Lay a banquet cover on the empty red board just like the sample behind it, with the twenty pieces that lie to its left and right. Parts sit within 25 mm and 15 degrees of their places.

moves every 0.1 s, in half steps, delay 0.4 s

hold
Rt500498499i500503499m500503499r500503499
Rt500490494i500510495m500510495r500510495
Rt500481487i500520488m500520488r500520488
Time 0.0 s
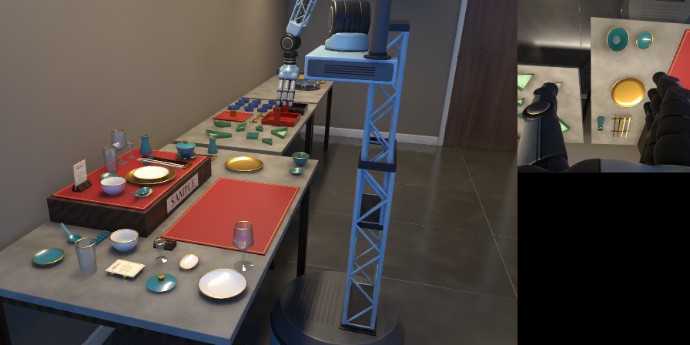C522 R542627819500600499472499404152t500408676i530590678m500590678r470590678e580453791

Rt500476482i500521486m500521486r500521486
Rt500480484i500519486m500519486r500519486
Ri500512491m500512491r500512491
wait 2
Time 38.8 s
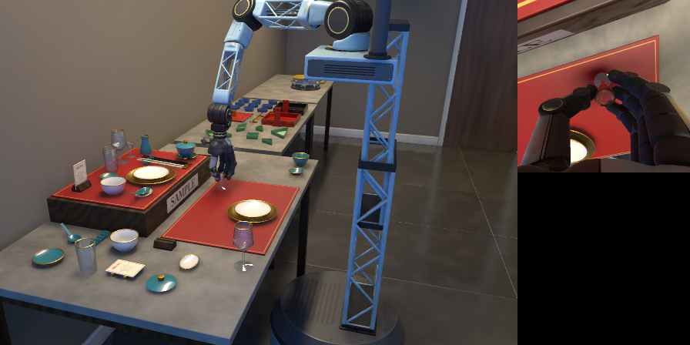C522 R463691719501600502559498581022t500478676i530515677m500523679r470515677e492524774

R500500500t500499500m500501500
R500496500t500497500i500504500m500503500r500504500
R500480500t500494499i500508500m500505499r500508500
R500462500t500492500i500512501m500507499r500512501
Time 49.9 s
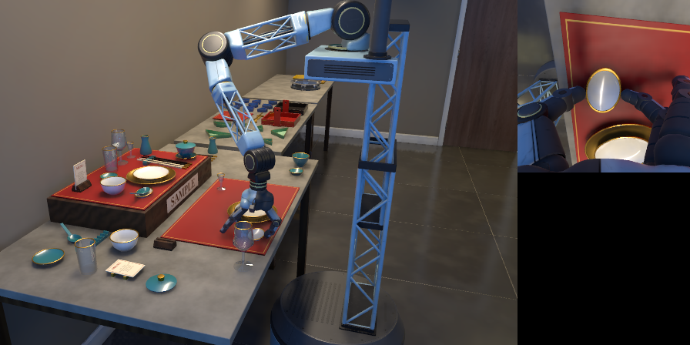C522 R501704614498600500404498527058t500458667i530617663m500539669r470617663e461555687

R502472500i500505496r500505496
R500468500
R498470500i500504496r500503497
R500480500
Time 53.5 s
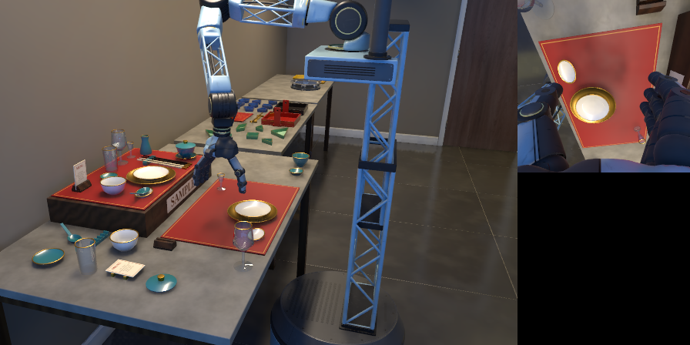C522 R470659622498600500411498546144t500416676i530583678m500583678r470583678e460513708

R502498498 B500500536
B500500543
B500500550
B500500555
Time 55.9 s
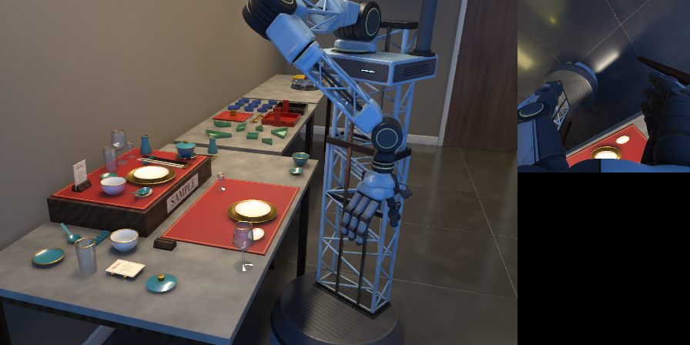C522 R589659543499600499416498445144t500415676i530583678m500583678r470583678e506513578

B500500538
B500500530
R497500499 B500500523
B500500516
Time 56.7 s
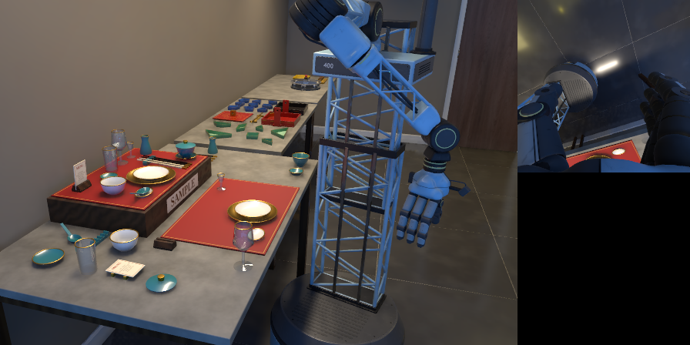C522 R623659545499600498432498427144t500415676i530583678m500583678r470583678e538513558

B540500499
B535500499
B520500500
B507500498
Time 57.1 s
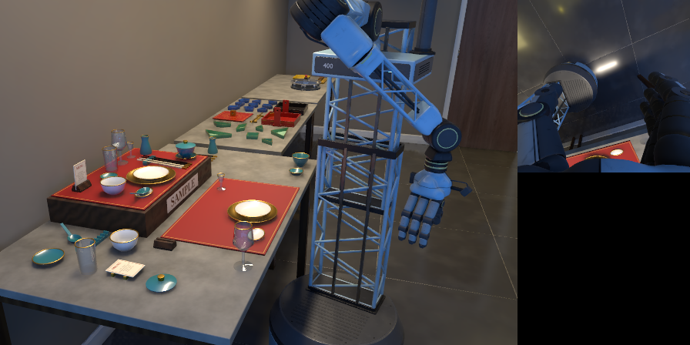C522 R620659540499600498432498426144t500415676i530583678m500583678r470583678e535513552

B502500492
B504500484
B508500477
R495500499 B510500469
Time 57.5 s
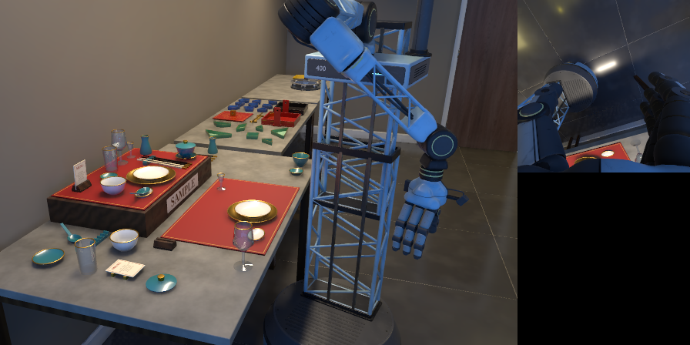C522 R614659530499600499432499426144t500415676i530583678m500583678r470583678e529513544

B512500462
B514499456
B517499450
B518499444
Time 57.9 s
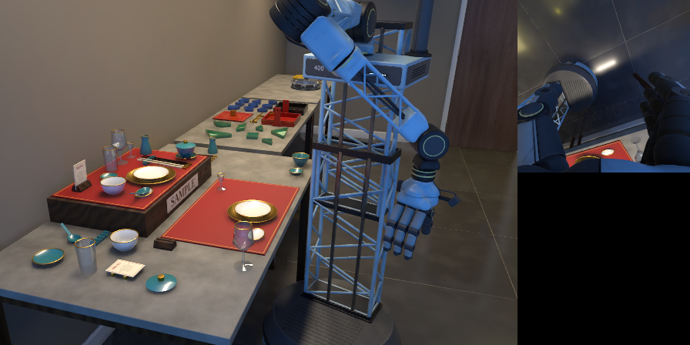C522 R604659527499600498428498431144t500415676i530583678m500583678r470583678e520513545

B520499439
B521499434
B523498429
R497500500 B524498425
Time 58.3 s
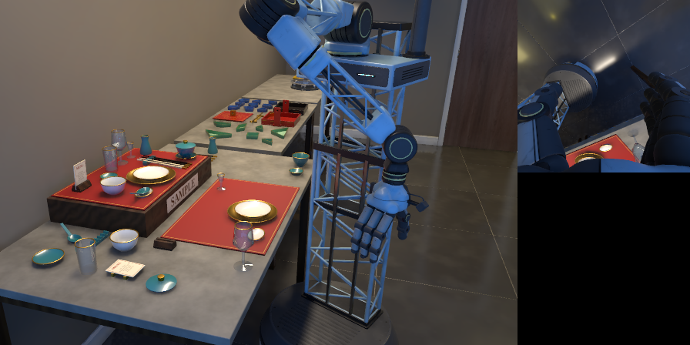C522 R580659521499600499419498442144t500415676i530583678m500583678r470583678e499512551

B526498423
B526498422
B527498419
B527498418
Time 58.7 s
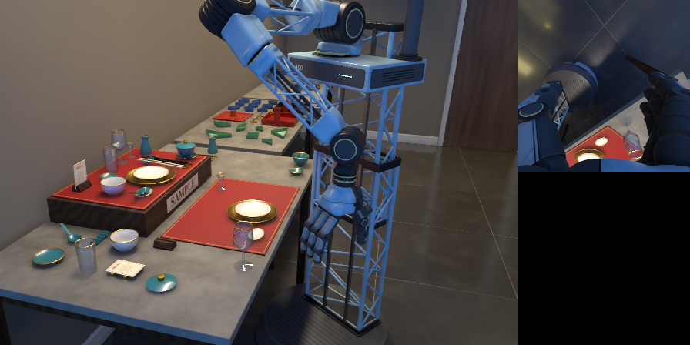C522 R544659518498600499409498459144t500415676i530583678m500583678r470583678e471512564

B527498418
R499500502 B527498418
B527498419
B526498420
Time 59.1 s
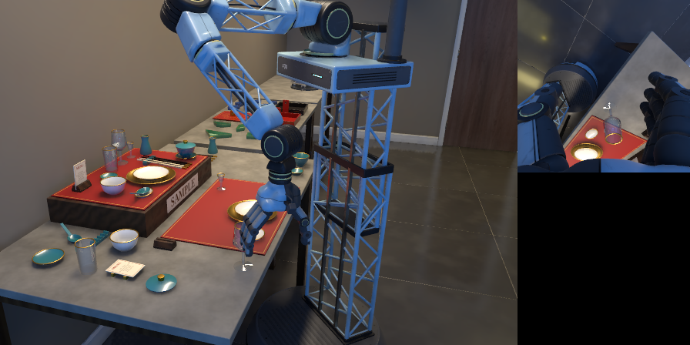C522 R508659523498600499402498479144t500415676i530583678m500583678r470583678e450512580

B525498423
B524498426
B523498430
B521498435
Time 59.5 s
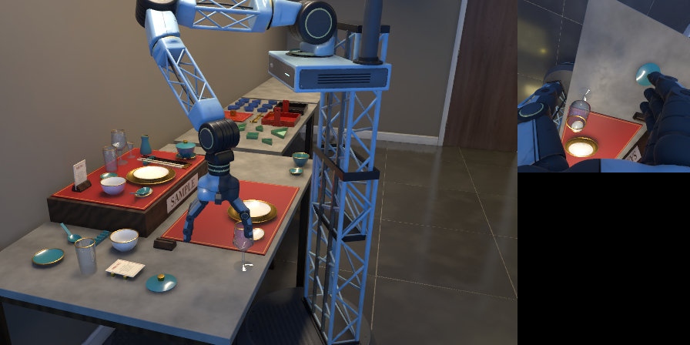C522 R469659537498600500400498502144t500415676i530583678m500583678r470583678e425512606

B520498440
B518498445
B516499451
R502500498 B514499458
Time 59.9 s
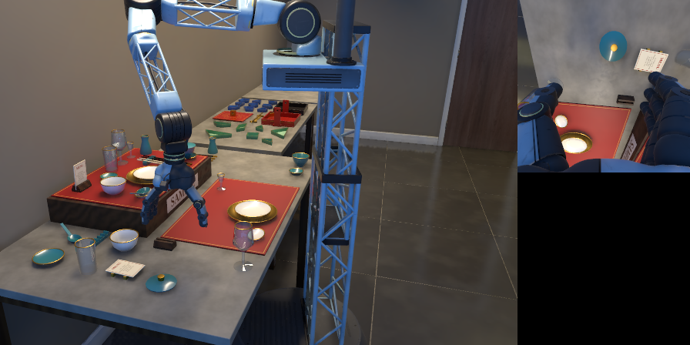C522 R434659561498600500403498526144t500415676i530583678m500583678r470583678e406512642

B512499463
B510499469
B507499477
B505499485
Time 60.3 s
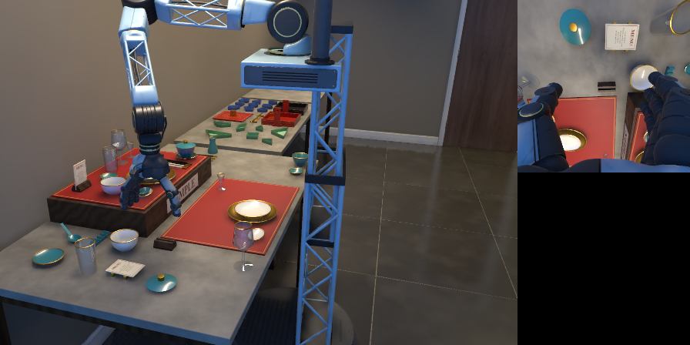C522 R416659579498600500408498539144t500415676i530583678m500583678r470583678e400513663

R503498497 B502499492
hold
hold
R500500500
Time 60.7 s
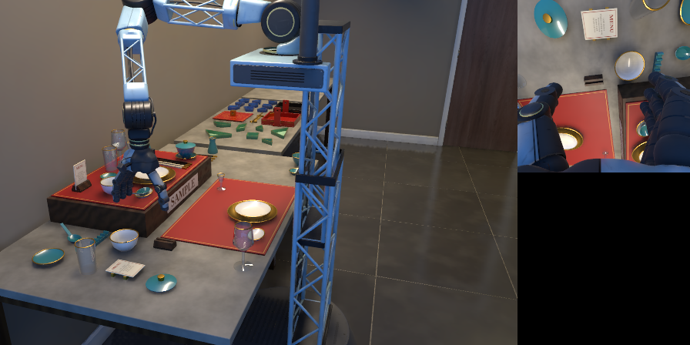C522 R408659588498600500411498546144t500415676i530583678m500583678r470583678e398513674

hold
hold
hold
R484512504500504500500 B500500500
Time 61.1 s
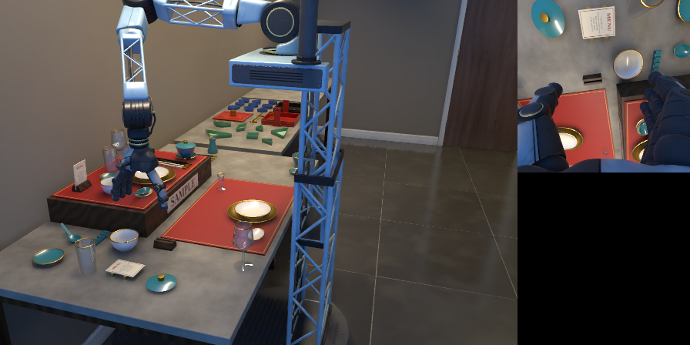C522 R408659588498600500411498546144t500415676i530583678m500583678r470583678e398513674

R465526510500506500500
R440546517500512500500
R423562521500516500500
R425578520500514500500e498568507
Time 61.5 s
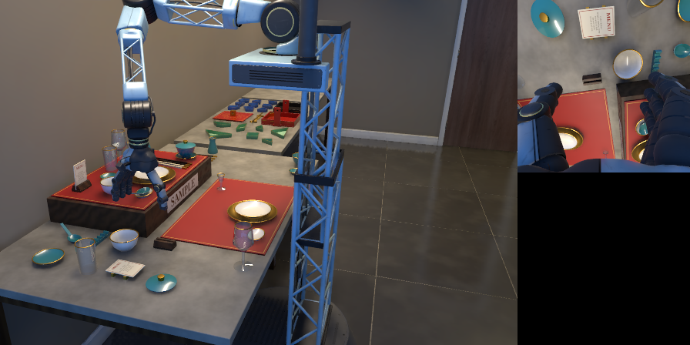C522 R407660589498600500412498547144t500415676i530583678m500583678r470583678e398513674

R438586517500512500500
R464574511
R483552504
R496526499
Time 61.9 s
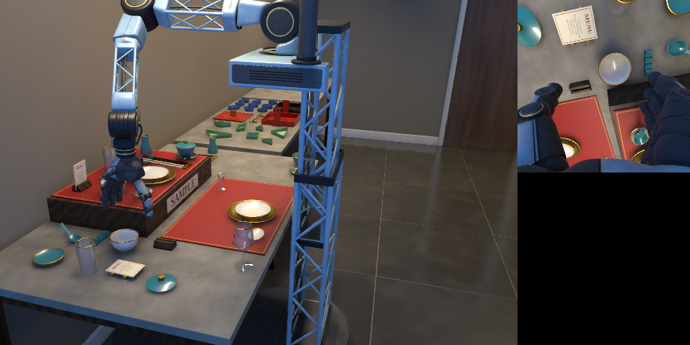C522 R393672592499600501416499555144t500415676i530583678m500583678r470583678e398523675

hold
hold
hold
hold
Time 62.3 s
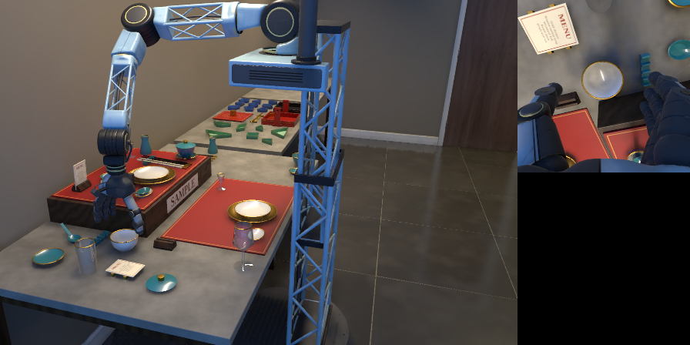C522 R388683593499600501418499558144t500415676i530583678m500583678r470583678e398531674

R502514501t500502500i500499500m500499500r500499500
R505530503t500505500i500496500m500496500r500496500
R505546503t500508500i500492500m500492500r500492500
R504550501t500510500i500490500m500490500r500490500
R502544501t500508500i500490500m500489500r500490500
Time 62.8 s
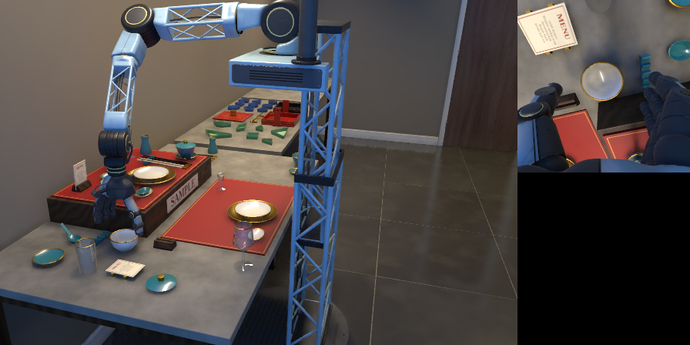C522 R388684593499600501418498557144t500415676i530583678m500583678r470583678e398532674

R502534501t500506499i500490499m500489499r500490499
R500524502t500505500i500489500m500489500r500489500e503526497
R500516500t500506500i500489500m500489500r500489500
R500508500t500507500i500489500m500489500r500489500
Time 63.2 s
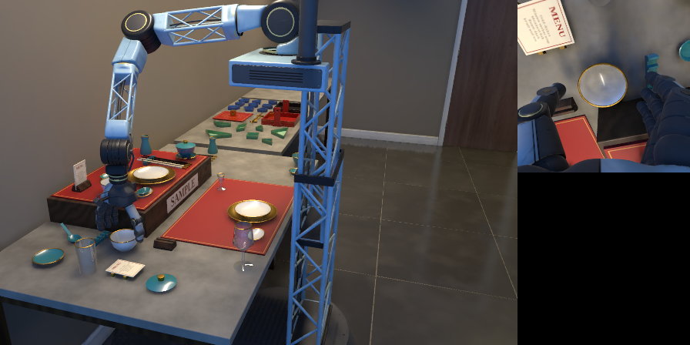C522 R388692594499600501418499557129t500423676i530575679m500575679r470575679e398538672

Rt500508500i500489500m500489500r500489500
Rt500509500i500489500m500489500r500489500
Rt500510500i500489500m500489500r500488500
Rt500510500i500488500m500501500r500488500
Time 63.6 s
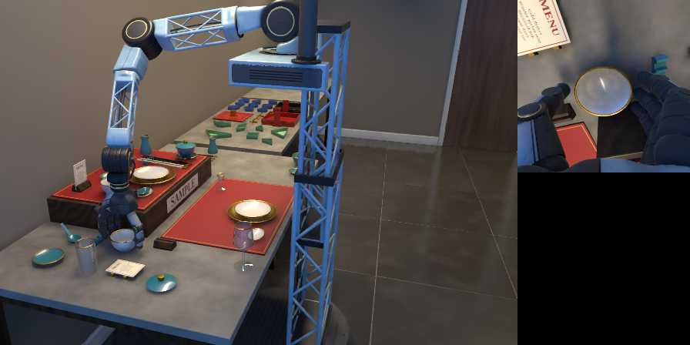C522 R389698594499600501418499558109t500430676i530562678m500562678r470562678e399543671

Rt500510500i500495500m500503500r500495500
Rt500497500i500495500r500495500
Rt500499500i500501500m500494500r500500499
R500496500t500501500i500499500m500491500r500498500
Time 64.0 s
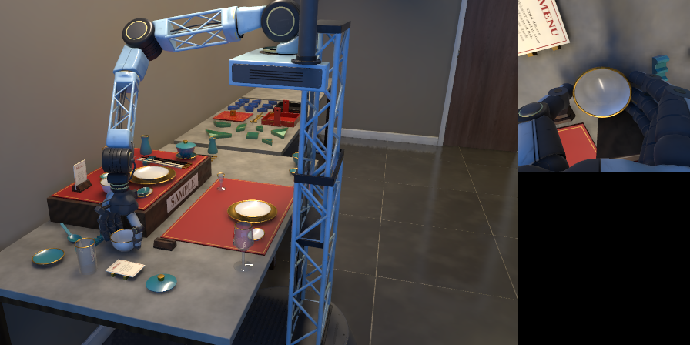C522 R389698594499600501418498557086t500440676i530547678m500549678r470547678e399544671

R500482500t500507499i500498499m500493499r500498499
R502462500
R510432498t500509500i500496500m500494500r500496500
R525410494t500508500i500496500m500492500r500495500
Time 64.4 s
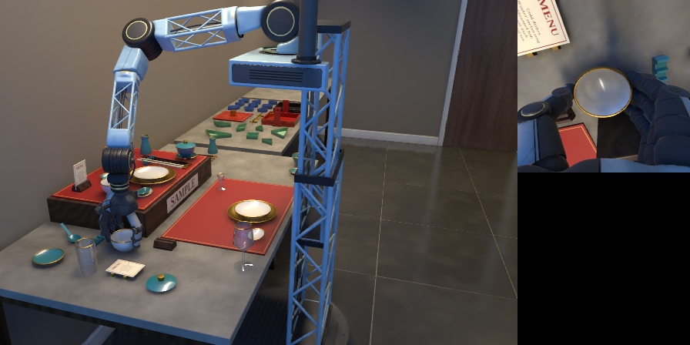C522 R389698594499600501418498557087t500441676i530543678m500552678r470543678e399543671

R550404486m500491500e497430513
R582416480m500491499e497440505
R608444480e499468494
R624470484e497490486
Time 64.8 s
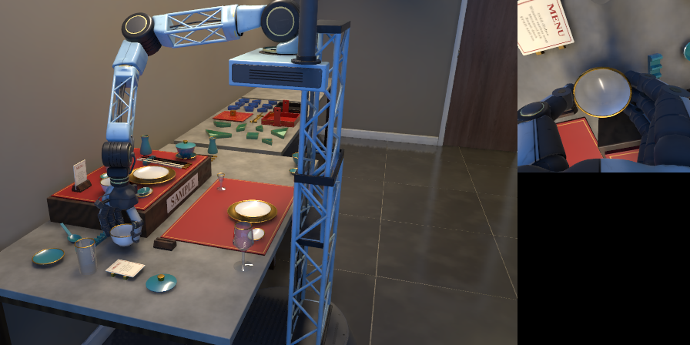C522 R390688594498600501418498558083t500444676i530541678m500550678r470542678e398533673

R632496495e499520488
R631514507e500538492
R628524520e503552503
R625532533e506564509
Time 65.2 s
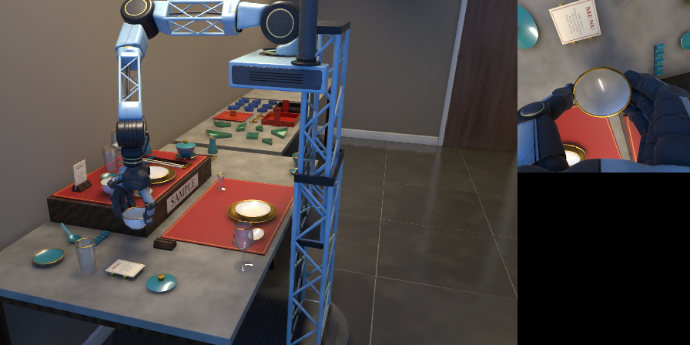C522 R404674591498600501418498557083t500444676i530541678m500550678r470541678e398525674

R620534547e509566520
R615536559e514570525
R607538569e520572538
R599540577e525572543
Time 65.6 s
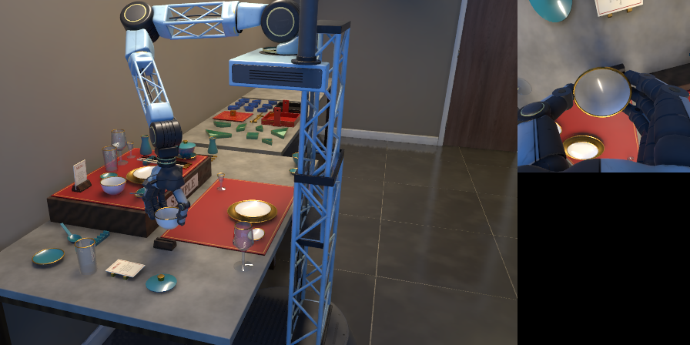C522 R431675592498600501418498557083t500444676i530541678m500550678r470541678e398532673

R584540576e526564549
R570540569
R548538552
R528534532
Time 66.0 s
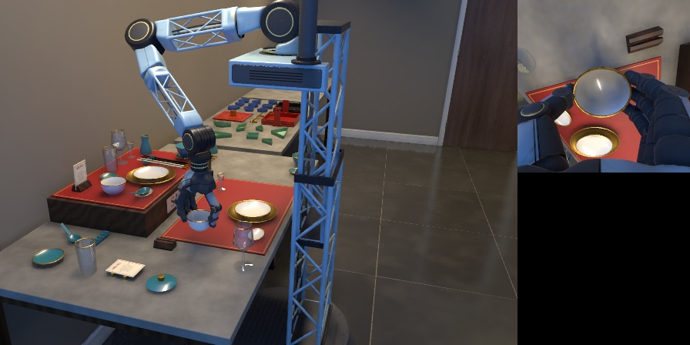C522 R455683603498600501418498557083t500444676i530541678m500550678r470541678e400546678

R512526514
R503520503
R498510500
R500504500
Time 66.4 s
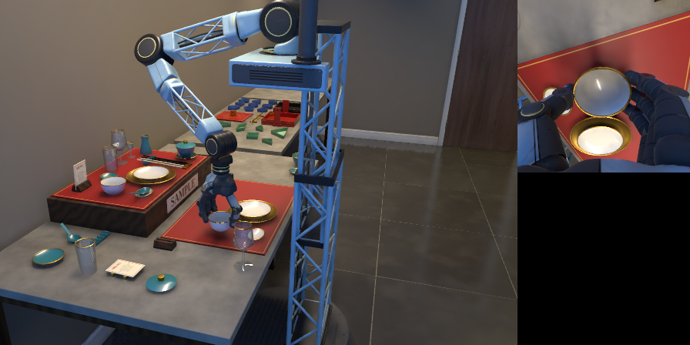C522 R470692618498600501418498557083t500444676i530541678m500550678r470541678e406559688

hold
hold
R500500500t500506500i500498500m500494500r500497500
Rt500502500i500499500m500498500r500499500
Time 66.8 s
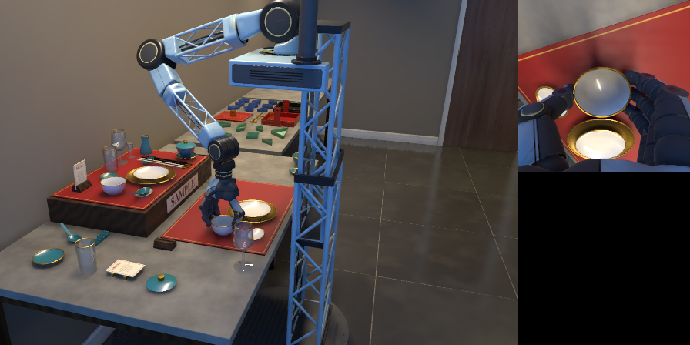C522 R471696619499600501418498557083t500444676i530541678m500550678r470541678e406561688

Rt500499500i500501500m500501500r500501500
R500500500
Rt500499500i500501500m500501500r500501500
Rt500499500i500501500m500501500r500501500
Rt500497500i500503500m500503500r500503500
R500496500t500493500i500509500m500506500r500509500
R500484500t500489500i500515500m500509500r500515500
R500470500t500488500i500519500m500511500r500518500
R500462502t500492500i500515500r500515500e496476509
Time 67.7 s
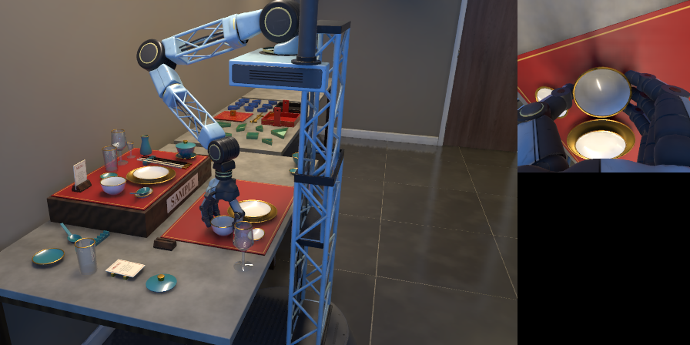C522 R471696619499600501418498557087t500441676i530542678m500552679r470543678e406562688

R500462502t500497500
R500476500500502500500
Rt500502500
Rt500502500
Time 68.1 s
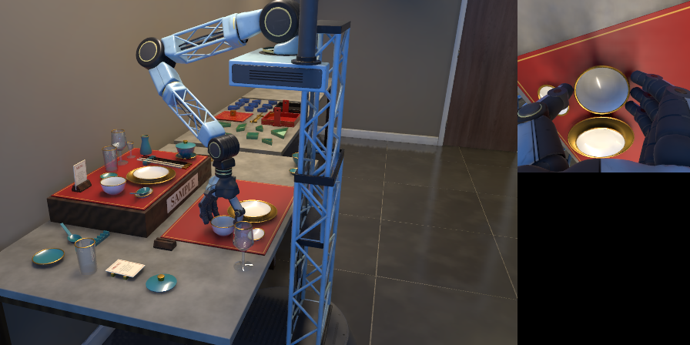C522 R471692619498600501418498557108t500431676i530559678m500562679r470559678e406558689

Rt500502500
R500496500t500504500i500499500r500499500
R493486496500498500500t500506500i500496500m500497500r500496500
R479474489500494500500
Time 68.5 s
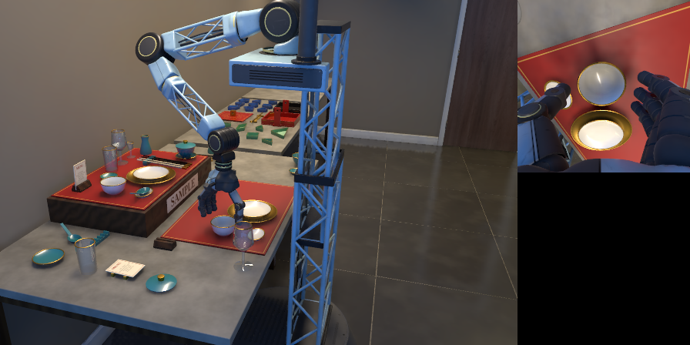C522 R471688619498600501419498558110t500431676i530564678m500564679r470565678e405556690

R449476475500488500500m500497500r500496500
R421484462500484500500t500499500i500500499m500501500r500500499e473428457
R400498452500480500500t500503500i500498500m500499500r500499500e475430448
R393508448500478500500t500501500i500499500m500498500r500499500e477434438
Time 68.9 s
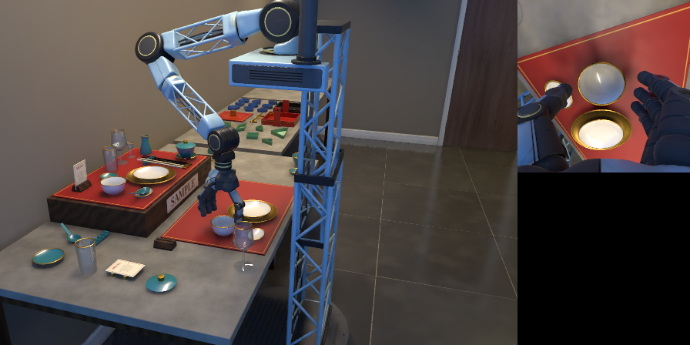C522 R470686619498600501418498557105t500435676i530563678m500563679r470563678e404553688

R388514447500478500500t500501500m500500499r500498500e481442430
R390516446500478500500t500504500i500497500m500498500r500497500e484448434
R398516451500480500500t500499500i500499500m500501500r500499500e488458435
R409516456500482500500t500500499i500501500m500499500r500501500e492468440
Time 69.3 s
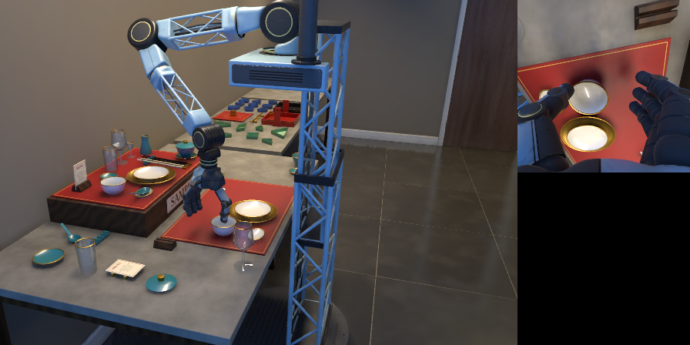C522 R453684611498600501412498547102t500437676i530560678m500562679r470561678e399539677

R430510467500486500500t500499500r500501500e495478456
R454506478498490500500i500501500
R479504491
R493500498
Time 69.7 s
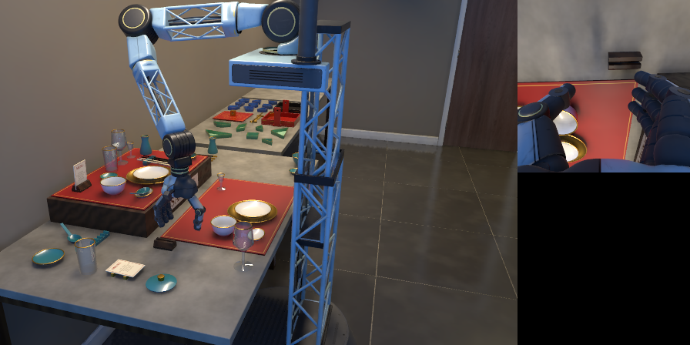C522 R432688600499600501406498533100t500438676i530559678m500561678r470559678e396530663

R500500500500500502500
hold
hold
R502514501500502500500t500501500m500499500
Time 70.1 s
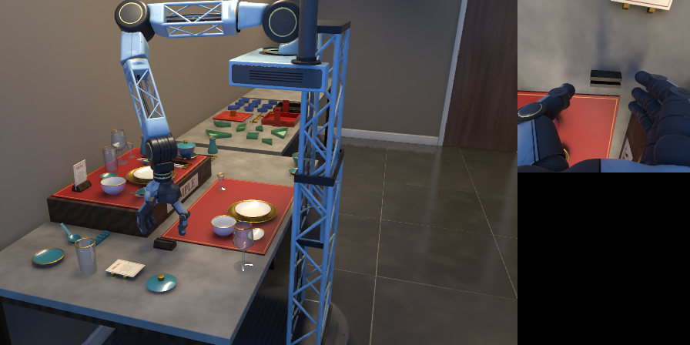C522 R423689595499600500404499527100t500437676i530560678m500560678r470560678e396528660

R504530501500504500500
R504546501500504500500
R502552501500504500500
R502546501
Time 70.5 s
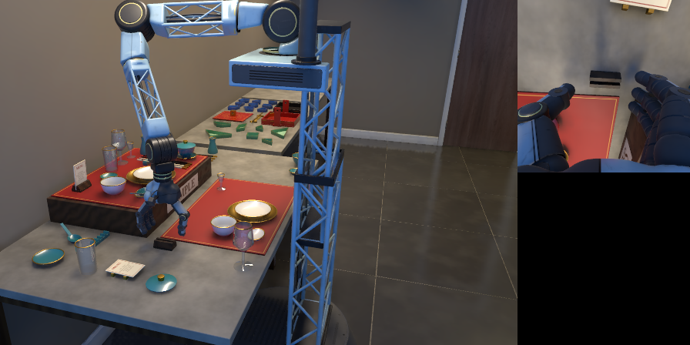C522 R423689595498600501404498527100t500437676i530560678m500560678r470560678e396528660

R502534500
R500524498e503524503
R502518500
hold
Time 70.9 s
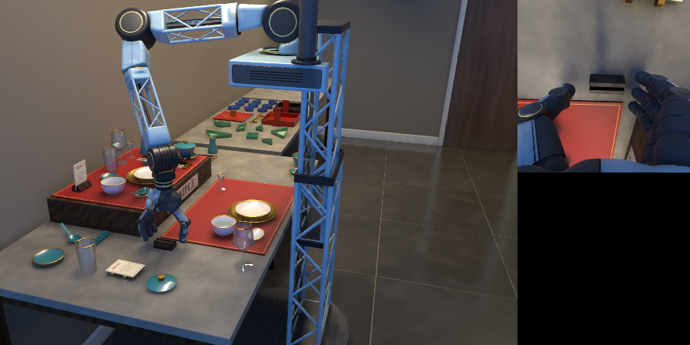C522 R424699596499600501405498530098t500438676i530560678m500560678r470560678e397538658

hold
hold
R500502500
R500504500
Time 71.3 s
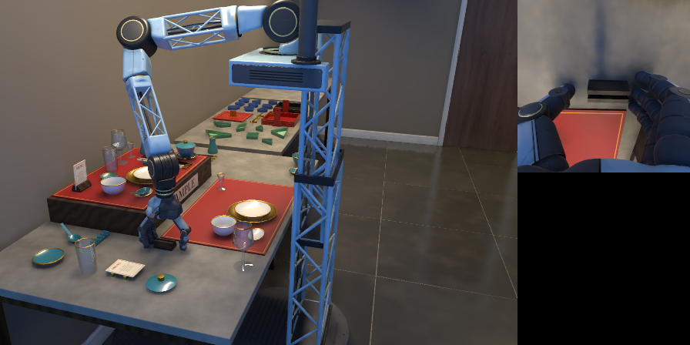C522 R424704595499600501405499530098t500438676i530560678m500560678r470560678e397541658

hold
hold
R500498500t500503500i500497500m500497500r500496500
R500492500t500504500i500495500m500495500r500495500
Rt500504500i500495500r500495500
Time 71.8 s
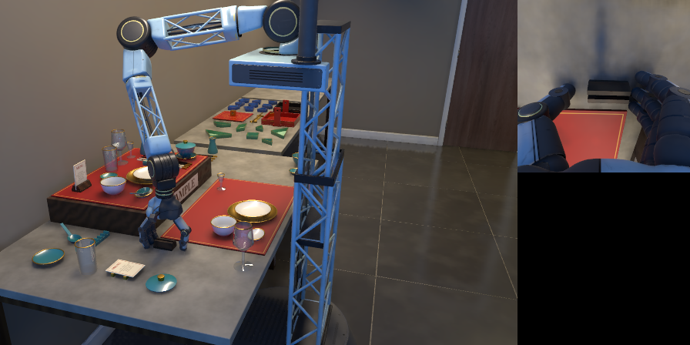C522 R424704595499600500405499530098t500438676i530560678m500560678r470560678e397541658

Rt500503500i500495500m500495500r500495500
Ri500495500m500495500r500495500
Rt500502500
Rt500503500r500498500
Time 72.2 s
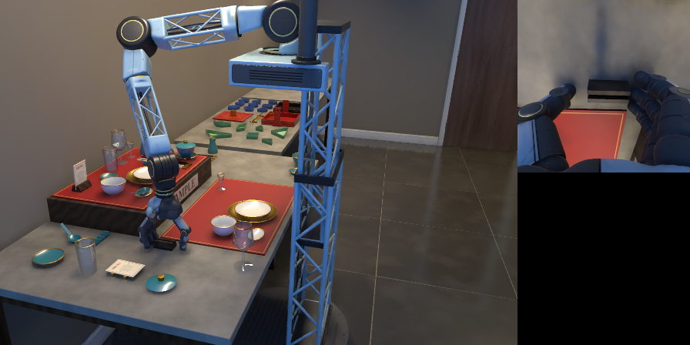C522 R424703595499600500405499530093t500441676i530557678m500557678r470556678e397541658

Rt500504500
Rt500503500i500498500m500498500r500498500
R500504502t500507500i500496500m500496500r500495500
R500506502t500501500i500499500m500499500r500499500
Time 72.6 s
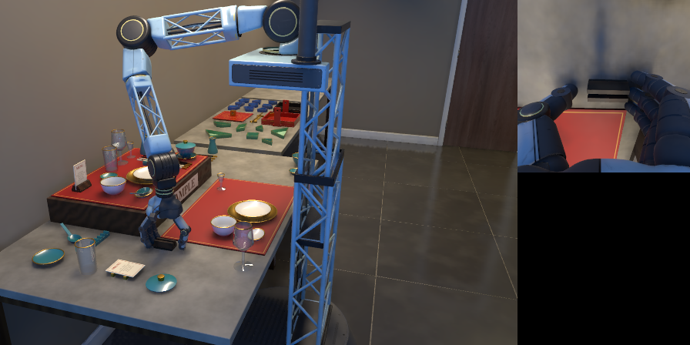C522 R424703595498600501405498530086t500443676i530552678m500552678r470551678e397541658

R500506502t500504500i500496500m500496500r500497500
Rt500505500i500494500m500494500r500494500
Rt500509500i500490500m500490500r500491500
Rt500512500i500495500m500490500r500495500
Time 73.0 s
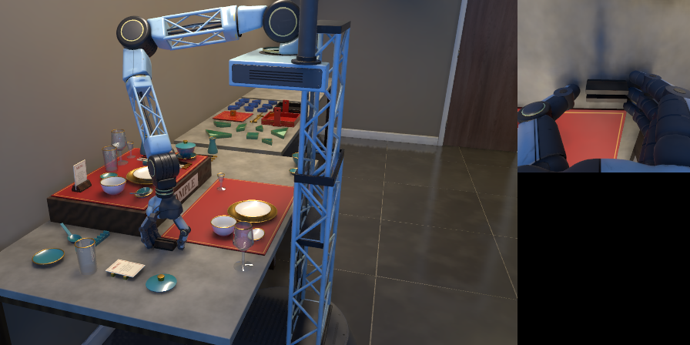C522 R424703596498600501405498530079t500448676i530549678m500550678r470549678e397541658

Ri500495500m500495500r500495500
Rt500502500i500499500m500499500r500499500
Rt500505499i500497499m500496499r500497499
Rt500509498i500496499m500493498r500496499
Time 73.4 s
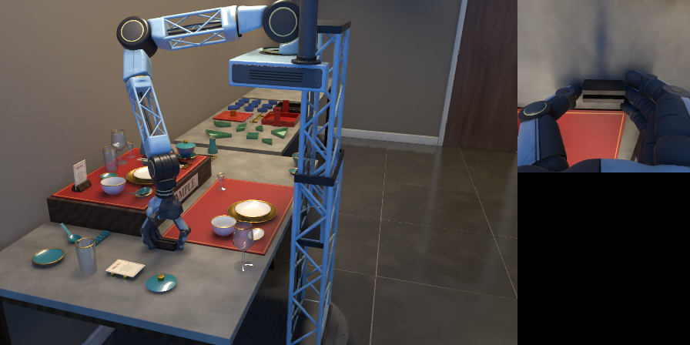C522 R425704596499600500405499530069t500451676i530543678m500543678r470542678e397541658

R499502502t500511498i500495499m500492498r500496499
Rt500512499i500495500m500491499r500495500
Ri500496500m500489499r500496500
Rt500511499i500497500m500488499r500496500
R498498500t500511499i500497500m500486499r500497500
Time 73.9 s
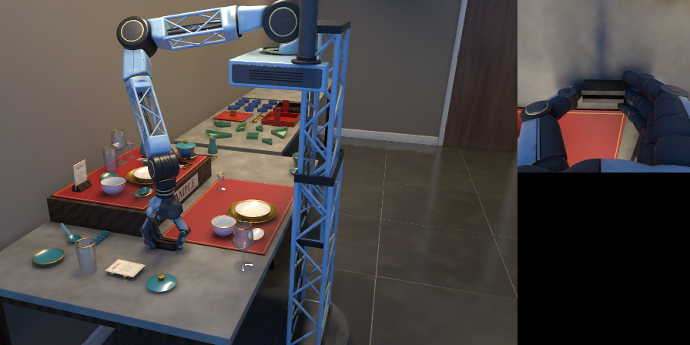C522 R424704596499600500405499530066t500454675i530538677m500543678r470538677e397541658

R498484500m500486498
R503464503500504502500i500498500m500484498r500498500
R508442515500522500500
R515430529500540500500e503468571
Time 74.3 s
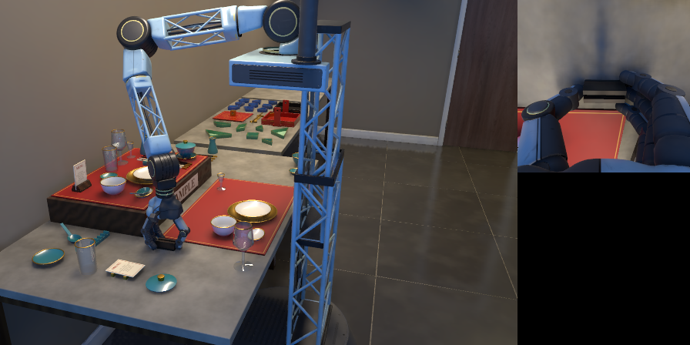C522 R424703596499600500405499530065t500456676i530533677m500545679r470533677e397541659

R519440545500560500500e511492598
R527460553500574500500e520516615
R528478557500580500500e529536619
R528488557500582500500
